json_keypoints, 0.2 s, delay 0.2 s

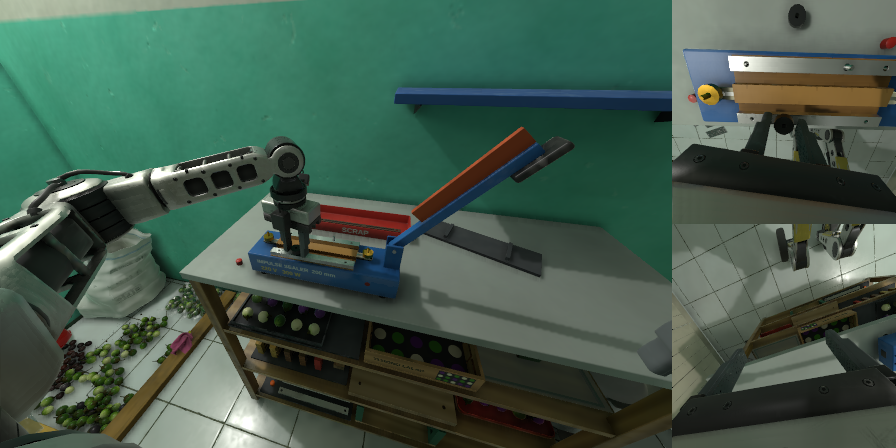R 319 -251 221, 0 0 -100, 0 100 0, 110. L 451 267 95, 0 0 -100, -6 -100 0, 34. Base. Camera 122 34 425, 77 32 -56, 38 -93 0
{"right": {"points": [318.6, -250.7, 340.7, 319.0, -315.6, 220.6, 318.7, -185.6, 220.7]}, "left": {"points": [450.4, 266.2, 214.8, 449.1, 239.7, 94.7, 452.5, 293.7, 94.9]}, "base": [0.0, 0.0, 0.000]}

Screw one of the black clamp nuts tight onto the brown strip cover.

{"right": {"points": [318.6, -250.7, 340.9, 319.1, -315.6, 220.9, 318.8, -185.6, 221.0]}, "left": {"points": [451.5, 265.8, 214.7, 471.8, 248.6, 94.6, 430.7, 283.8, 94.8]}, "base": [0.2, -0.1, 0.000]}
